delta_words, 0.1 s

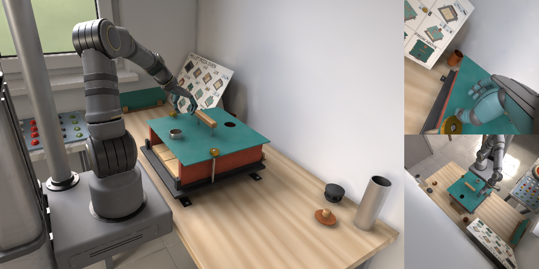R -56 435 976, 0 100 1, 99 0 16, 36, tips 21 20 104, 18 68 106, 3 69 106. Base. Camera 601, 2 48 88, 100 -4 0

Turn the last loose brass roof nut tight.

R left 10 down 2 near 10 tipaway 0 open 5t488494500i500500500m500500500 B500500500
